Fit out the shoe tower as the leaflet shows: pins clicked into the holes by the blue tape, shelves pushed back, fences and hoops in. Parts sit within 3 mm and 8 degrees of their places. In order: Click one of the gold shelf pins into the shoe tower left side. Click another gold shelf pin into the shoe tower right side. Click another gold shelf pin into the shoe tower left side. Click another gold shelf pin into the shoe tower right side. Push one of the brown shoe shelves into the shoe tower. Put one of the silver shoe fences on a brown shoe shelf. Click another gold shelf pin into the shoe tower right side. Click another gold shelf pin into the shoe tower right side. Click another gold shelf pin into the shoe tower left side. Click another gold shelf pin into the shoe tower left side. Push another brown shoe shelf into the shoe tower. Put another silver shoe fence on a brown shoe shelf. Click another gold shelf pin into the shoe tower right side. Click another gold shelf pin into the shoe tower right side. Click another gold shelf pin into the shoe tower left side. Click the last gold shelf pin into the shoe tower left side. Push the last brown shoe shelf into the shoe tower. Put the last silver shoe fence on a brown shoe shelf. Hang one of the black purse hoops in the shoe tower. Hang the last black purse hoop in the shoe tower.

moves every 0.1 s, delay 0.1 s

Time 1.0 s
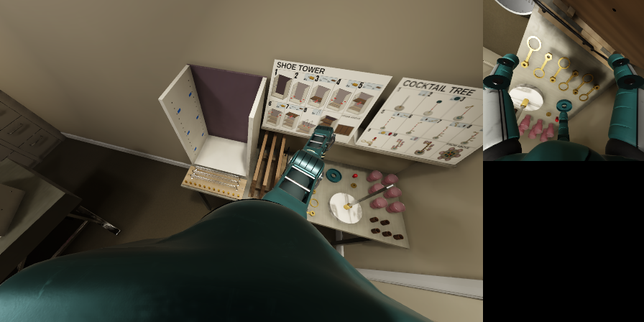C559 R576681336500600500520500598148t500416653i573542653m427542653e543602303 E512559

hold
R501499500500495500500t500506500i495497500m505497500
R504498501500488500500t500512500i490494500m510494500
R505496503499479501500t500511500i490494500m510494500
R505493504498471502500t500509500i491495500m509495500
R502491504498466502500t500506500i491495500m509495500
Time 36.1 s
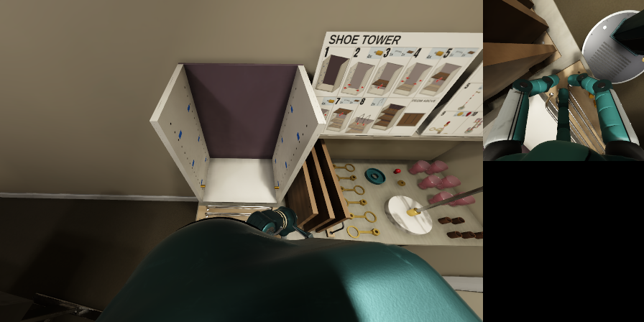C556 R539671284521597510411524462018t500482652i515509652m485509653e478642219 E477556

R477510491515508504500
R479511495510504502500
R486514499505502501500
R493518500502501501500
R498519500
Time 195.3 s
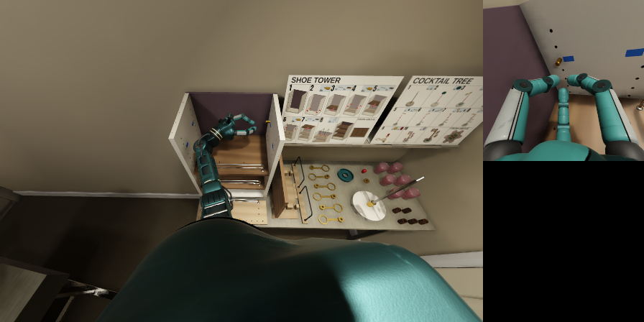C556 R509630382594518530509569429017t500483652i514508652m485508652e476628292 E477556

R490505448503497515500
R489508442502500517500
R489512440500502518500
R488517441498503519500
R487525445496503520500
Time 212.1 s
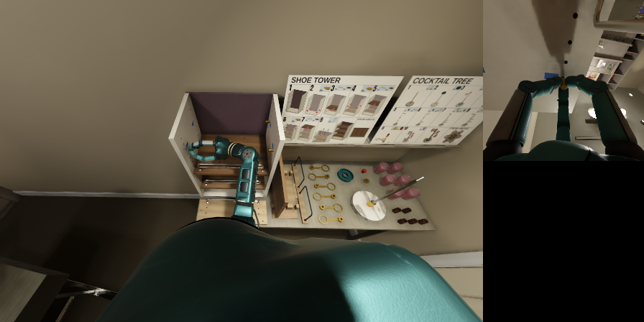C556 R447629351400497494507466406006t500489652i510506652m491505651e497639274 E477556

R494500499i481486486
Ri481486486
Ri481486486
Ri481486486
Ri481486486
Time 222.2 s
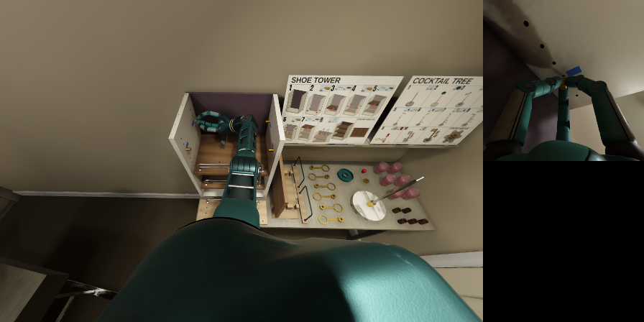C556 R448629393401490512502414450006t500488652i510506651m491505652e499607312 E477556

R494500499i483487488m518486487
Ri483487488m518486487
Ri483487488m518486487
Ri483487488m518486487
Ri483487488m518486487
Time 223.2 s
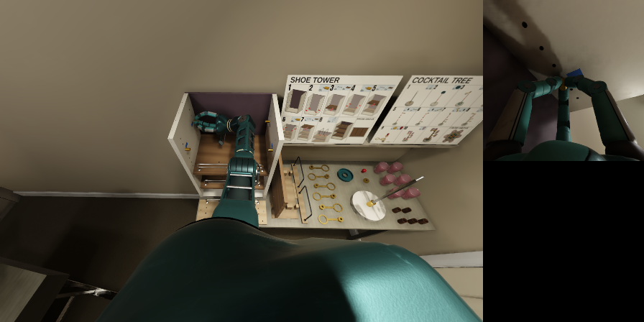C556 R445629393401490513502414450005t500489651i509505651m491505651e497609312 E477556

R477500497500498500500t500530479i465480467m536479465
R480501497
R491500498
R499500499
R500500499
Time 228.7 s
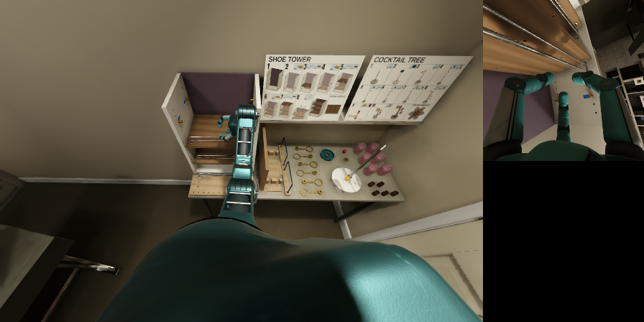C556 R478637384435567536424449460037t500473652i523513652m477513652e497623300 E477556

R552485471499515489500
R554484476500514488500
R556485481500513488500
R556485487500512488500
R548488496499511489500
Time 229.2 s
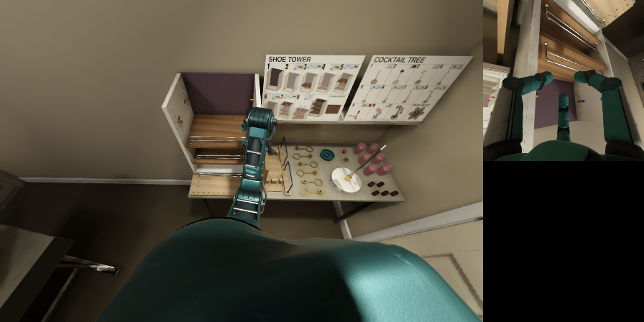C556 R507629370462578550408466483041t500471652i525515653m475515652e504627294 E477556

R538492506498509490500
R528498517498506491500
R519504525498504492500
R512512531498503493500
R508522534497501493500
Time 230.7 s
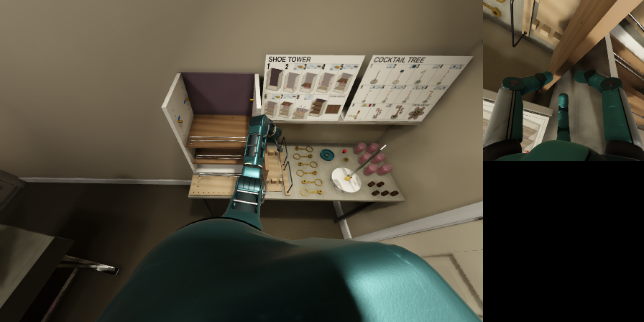C556 R529662392494588547400494499041t500471652i525515652m475515652e503621301 E477556

R500523500
R500523500
R500523500
R500523500
R500521500
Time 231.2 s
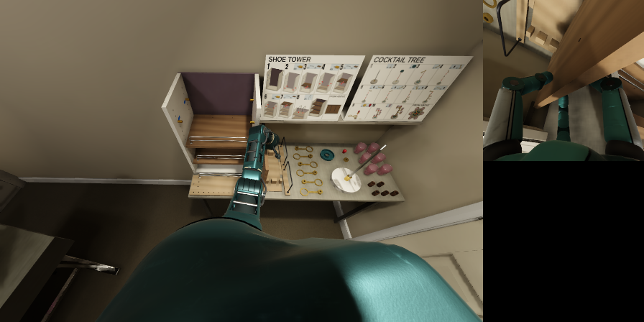C556 R529674392494588547400494499041t500471652i525515653m475515652e503622300 E477556

R499518500
R500510500
hold
hold
hold
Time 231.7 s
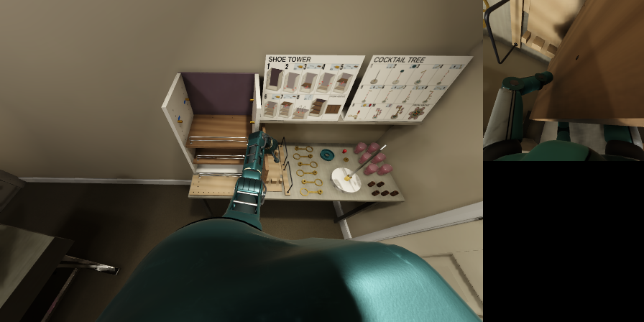C556 R529681392494588547400494499041t500471652i525515652m475515652e503621300 E477556

R500499498t500502500i498499500m502499500
R500498497t500504500i496497500m504498500
Rt500504500
Rt500504500i496497500m504498500
Rt500504500i496497500m504498500
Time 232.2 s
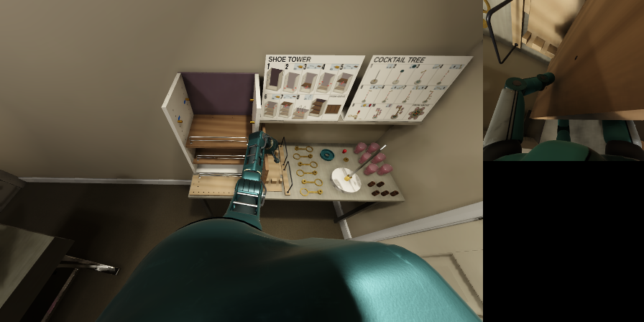C556 R529681391494588547400494499034t500475652i522513653m478513652e503622299 E477556

Rt500504500i496497500m504498500
Rt500504500i495497500m504498500
Rt500504500i495497500m504498500
Rt500499500i499500500m504498500
Rt500499500m505497500
Rm505497500
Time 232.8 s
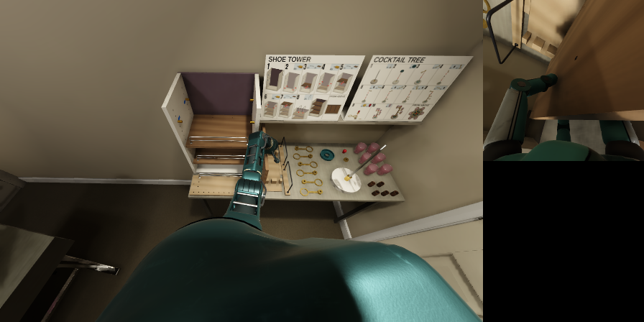C556 R529681391494588547400494499023t500479653i517510653m483510653e503622299 E477556

Rm505497500
Rm506497499
Rt500501499i498499499m503498498
Rt500515493i483490490m518490488
Rt500528485i469482477m531482475
Rt500535477i464479467m538478463
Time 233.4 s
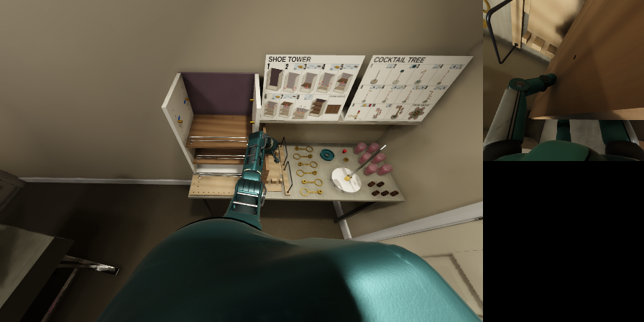C556 R529681391494588547400494499013t500478652i510506649m491505651e503622299 E477556

Rt500537476i471483475m532481469
R499498500t500536477i474484477m529482472
R499491500i475484477m529482472
R499483499i475484477m528481472
R500474497i475483477m528481472
R500471490i476483477m528481472
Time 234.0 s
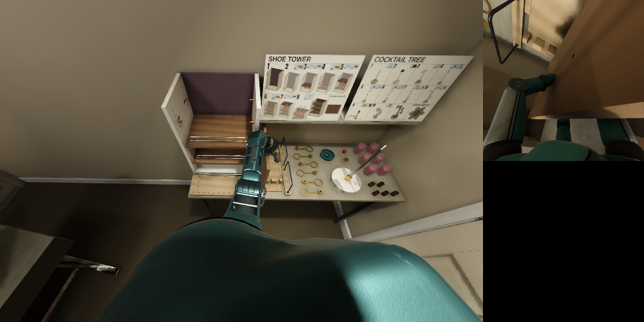C556 R529679391494588547400494499007t500477652i506504648m495503649e503623298 E477556

R500477482i476483477m527480472
R500487476i476482478m527480473
R499493471t500537476i477482478m527479473
R499493469i477482478m526479473
R499494467i477481478m526479473
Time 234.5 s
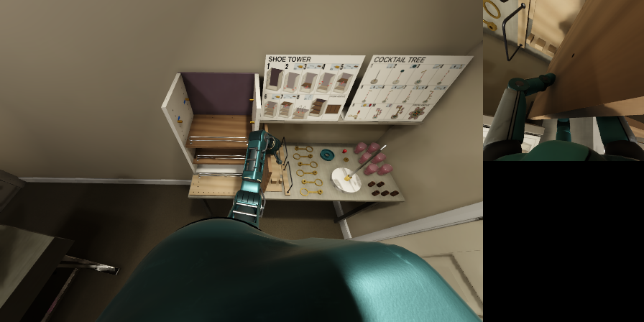C556 R529671381494588547400494499007t500477652i506503648m495503649e502630290 E477556

R499494466i478481478m526479473
R499492467t500537475i478481478m525478473
R499489468t500536477i472484472m532482467
R500485470
R500482471
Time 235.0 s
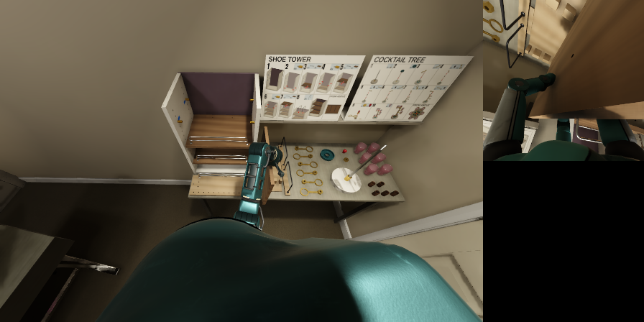C556 R528668364494588547400493499007t500477652i506503648m495503649e500638276 E477556

R499478473
R498476473500501500500
R496474469502505503500
R494476464503510507500
R490483465505516511500
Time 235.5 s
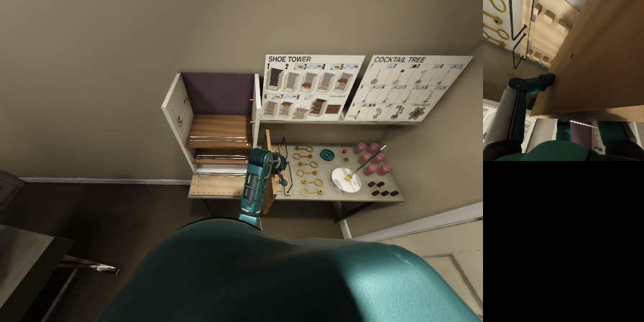C556 R527658348494588548400492502007t500477652i506503647m495503649e499642267 E477556

R488490470507520514500
R486497476508521515500
R485501481509522515500
R484504485509522515500
R484504487510522514500
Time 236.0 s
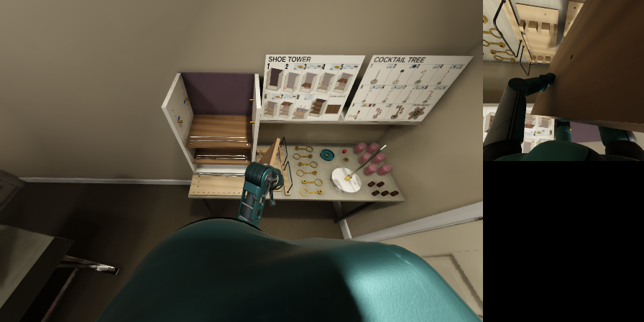C556 R520654334493579561412466533007t500477652i506503647m495503649e496645255 E477556

R483503489510521513500
R482501490511520513500
R482499492511520512500
R482497494511519511500
R481495495511518510500
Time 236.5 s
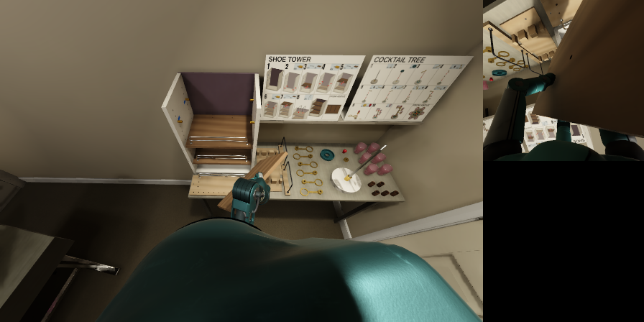C556 R511656329503565576441440554007t500477652i505503647m495503649e492646241 E477556

R481493495511517510500
R480492495512516509500
R480490496512516508500
R480488496513515507500
R480486496514514507500
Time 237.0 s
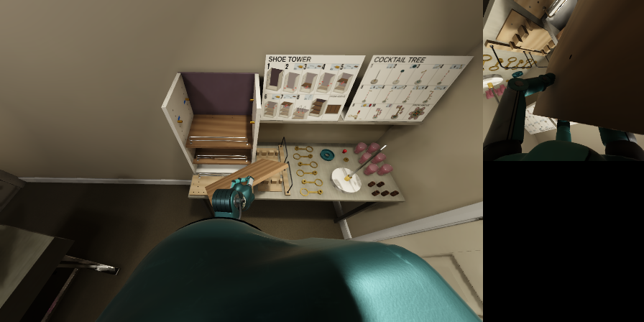C556 R500652327521550584472421554007t500477652i505503647m495503649e494646233 E477556

R479484495516514506500
R477480494518513506500
R475475492521511506500
R474470490523510506500
R471464487526507506500
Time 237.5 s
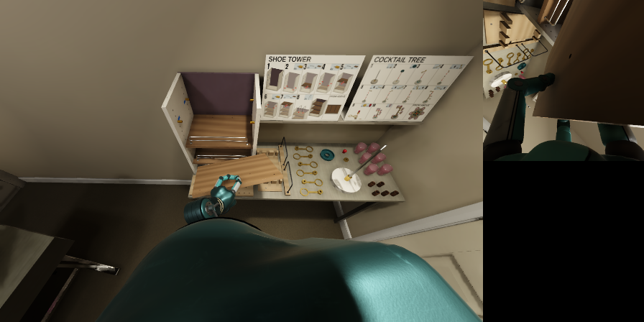C556 R489643324536529589490407535007t500477652i505503647m495503649e498645233 E477556

R469458486528503505500
R469456485527500504500
R471457486525500503500
R476463489522500502500
R481470494517501501500
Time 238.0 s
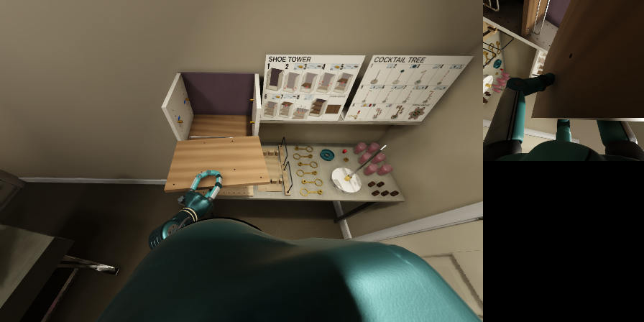C556 R473622317541492591500400492007t500476652i505503647m495503649e497646238 E477556

R489479500512501501500
R494487505508501501500
R499493509
R501497510
R501498506
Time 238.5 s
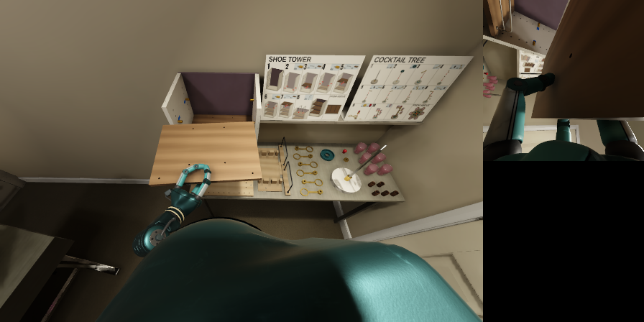C556 R467612318543478588502403475007t500476652i505503647m495503649e491646241 E477556

hold
R500498499503500500500
R500498499504500500500
hold
hold
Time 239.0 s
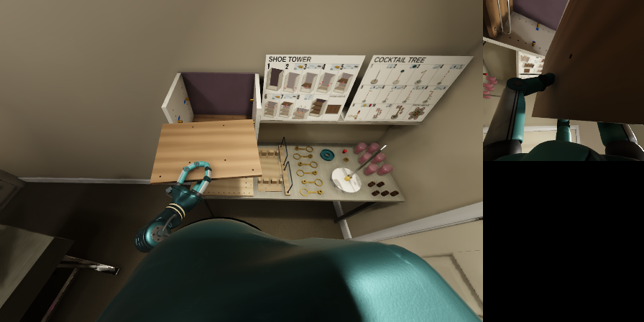C556 R467612320543477588502403474007t500476652i505503647m495503649e491646242 E477556

R501498499503500500500
hold
R501498503
R501497509503501499500
R501497514
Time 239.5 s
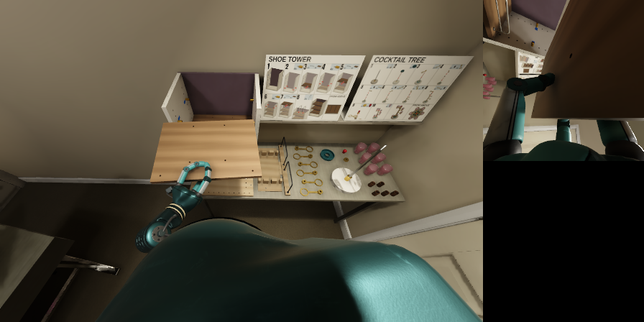C556 R467612320543477587502404473007t500476652i505503647m495503649e491646242 E477556

R501498516502500499500
R501498513502501499500
R501498509
R500497505502502500500t500536479i472484474
R500498503502502500500
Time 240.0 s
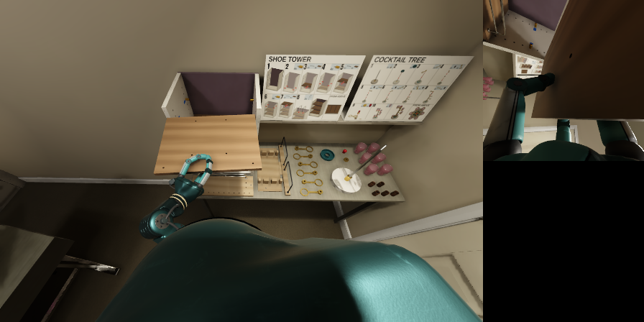C556 R467612327544475586499404473007t500476652i505503647m495503649e488646243 E477556

R500498503502503500500
R500498504502503500500
R500498506502502500500m531481466
R500497509503502500500
R500497511
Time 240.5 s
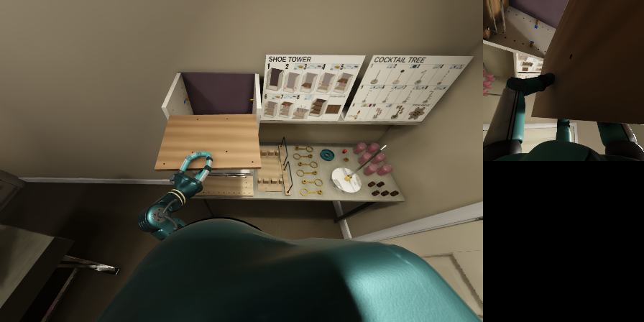C556 R467612330548476584498404474007t500476652i505503647m495503649e485645246 E477556

R499498513
R498498513502501500500
R497498513502502500500
R497498509
R499498504
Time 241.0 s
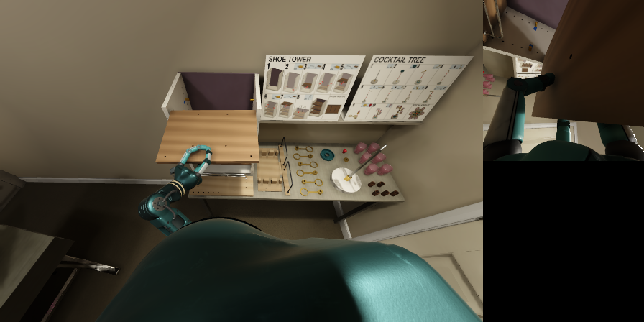C556 R466612337550476583498404473007t500476652i505503647m495503649e480644251 E477556

hold
Rm532481465
hold
hold
hold
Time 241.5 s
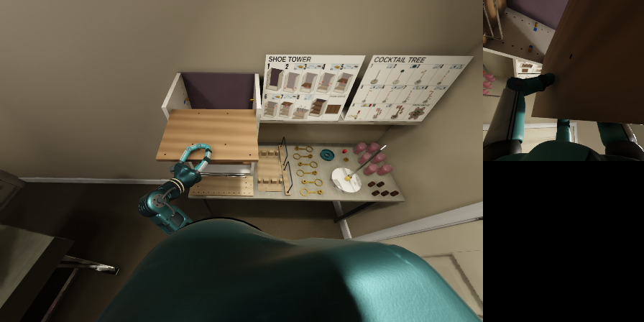C556 R466612339550476583498404473007t500476652i505503647m495503649e479644251 E477556

R500497498
hold
hold
hold
hold
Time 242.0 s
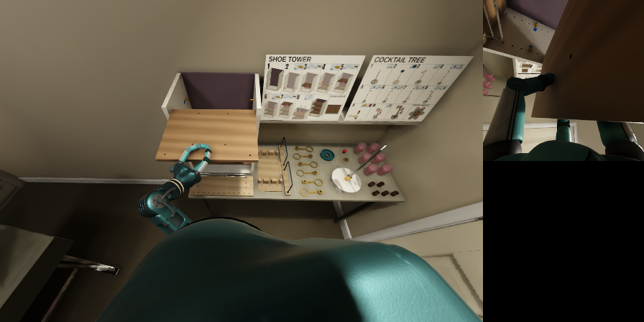C556 R465611338550476583498404473007t500476652i505503647m495503649e479644251 E477556

R501499509501500499500
R501499521500501499500
R500500533499501500500
R500501541498500500500m532480465
R500501544498500500500m532480465
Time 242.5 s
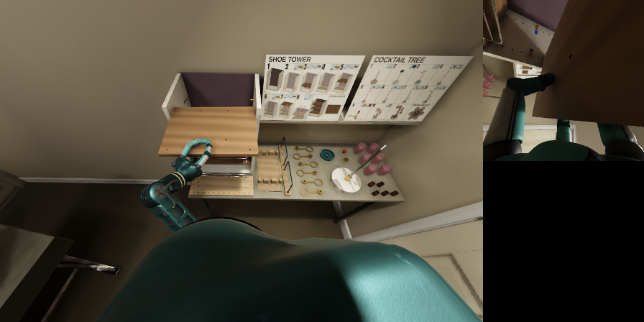C556 R465612347551478583497403476007t500476652i505503647m495503649e476643257 E477556

R501500544497500500500m532480465
R501500543497500500500i472484473m532480465
R500500542498500500500m532480465
R500500541498499500500m532480464
R500500539498499500500m532480464
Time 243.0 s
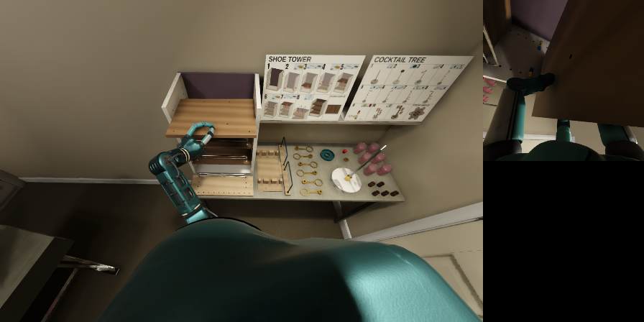C556 R465614371551485584497401485007t500476652i505503647m495503649e469637272 E477556

R500500537499500500500m532480464
R501501536499500500500m532480464
R501505531t500536480m532480464
R501511524500499501500m532480464
R500515514m532480464
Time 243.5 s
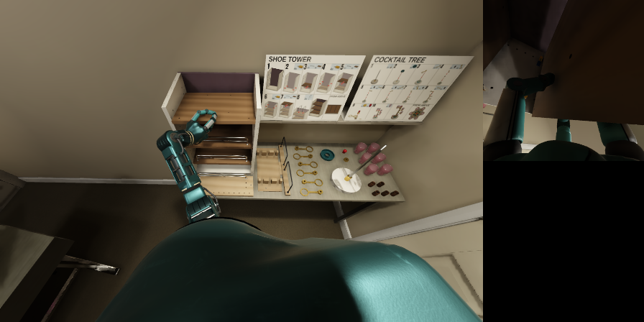C556 R466617391551491585497400491007t500476652i505503647m495503649e466628286 E477556

R500515506m532480464
R500510503m532480465
Rm531482468
Ri473484474
hold
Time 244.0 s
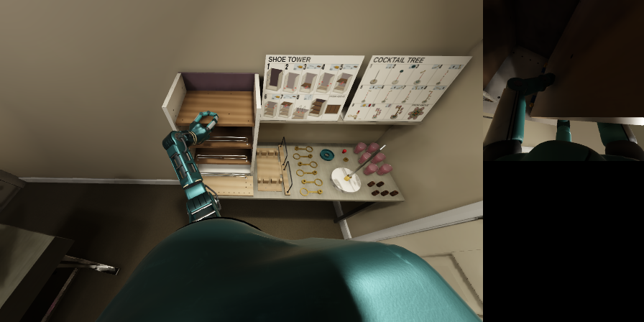C556 R466623396551491585498400491006t500477652i505503647m495503649e467627289 E477556

R500502502498500500500t500528486i478488481m525485477
R500502501t500510497i492495495m510494494
R500502500t500499500i500500501m499500500
Rt500499500i501500500
R500503499t500499499i501501499m499501499
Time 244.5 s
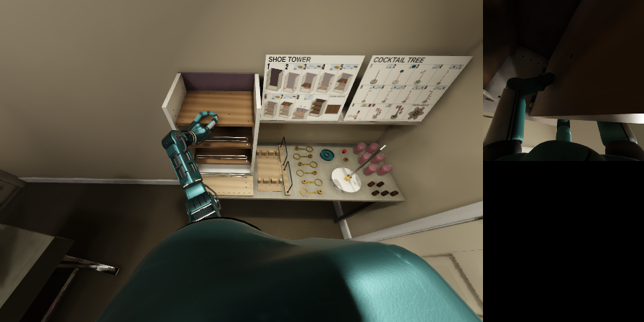C556 R466623395551492586498400492009t500475653i506503648m494503650e467627289 E477556

R498504491t500499499i501501499m499501499
R495504482t500495500i507504501m494504500
R493504475500500501500t500489500i519511503m480511501
R492504471501500503500t500491500i522513503m477513501
R493502470503500505500t500496500i517510503m478513501
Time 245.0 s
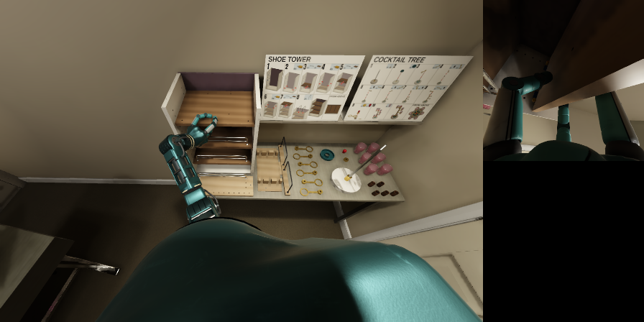C556 R464624389551492586499400492026t500469652i514508649m486508650e466630284 E477556

R494501470504500506500t500502500i506503502m493504501
R494501468504500507500t500504500m501499501
R494500467503500508500
R495498477
R497497490
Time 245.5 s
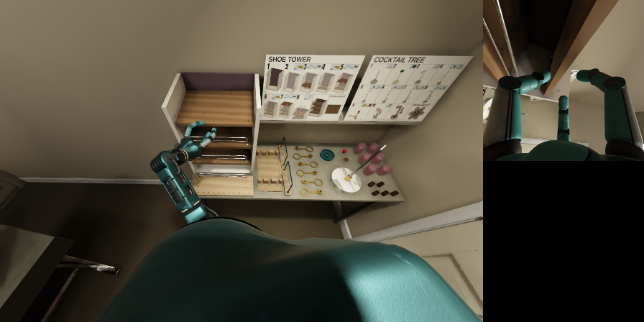C556 R460624372551494586511402486050t500467652i529517652m470517652e469637272 E477556

R500497505498501498500
R502497514497501496500
R502498512498500497500
R501499505
hold
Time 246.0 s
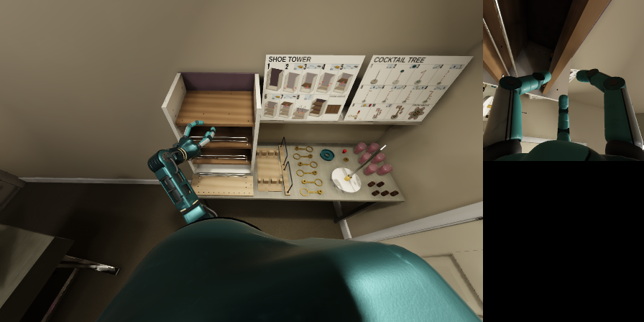C556 R460623373552494585508401488049t500468652i528516652m471516652e468636273 E477556

hold
hold
Rt500493503i506504503m494503503
Rt500477505i521512505m480512505
Rt500459502i535520502m465520502
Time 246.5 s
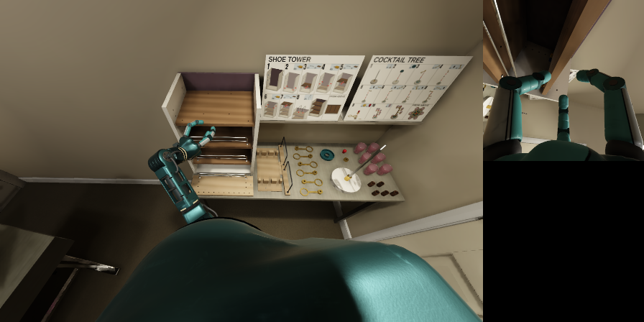C556 R460623373552494586508401488051t500466653i529517653m470517653e468636274 E477556

Rt500460498i537521497m463521497
Rt500471495i526515495m474515495
hold
hold
hold
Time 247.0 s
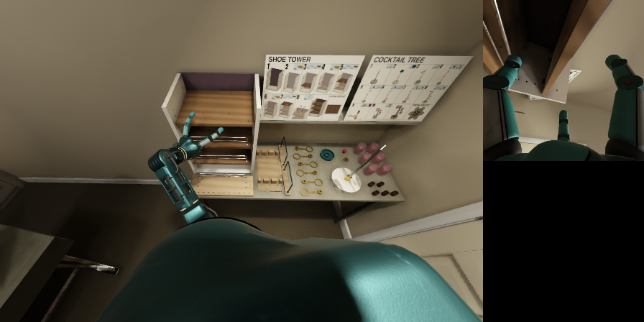C556 R460623373552494586508401488148t500417653i571541653m429541653e468636274 E477556

hold
hold
R501504498500501504500t500506500i498499500m503498500
R502510497500501509500t500512500i493496500m508496500
R503516495501502515500t500513500i490494500m511494500
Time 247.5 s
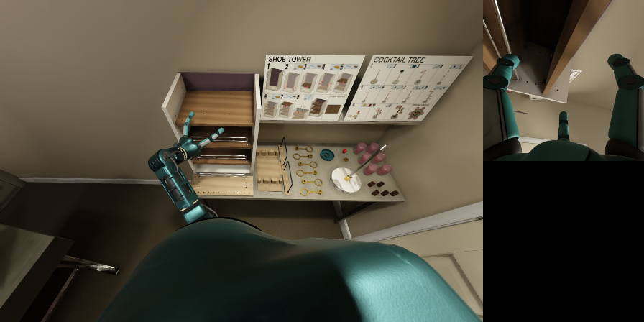C556 R460623373552496585511401488148t500417652i572542653m428541652e468636274 E477556

R505521493501503520500t500510500i490494500m510494500
R506525492501504524500t500506500i490494500m510494500
R506528492500505526500t500504500i490494500m510494500
R505530493499505527500t500504500i490494500m510494500
R505530494498506527500t500505500i490494500m510494500
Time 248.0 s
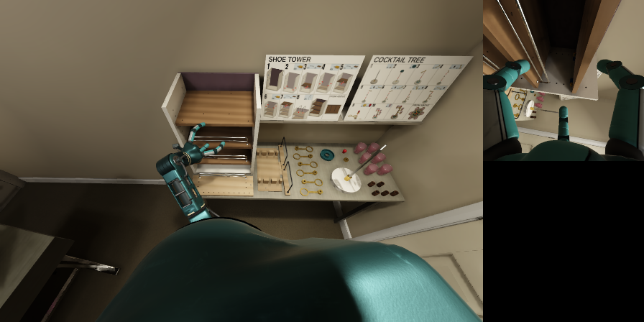C556 R463636369555515582546413485115t500433652i557533653m444532653e473639270 E477556

R505531495498507527500t500507500i490494500m510494500
R505532496497507527500t500508500i490494500m510494500
R505532497496507527500t500509500i490494499m510494497
R505533497496507527500t500509500i490494494m510494492
R504534498495508526500t500509500i490494489m510494488
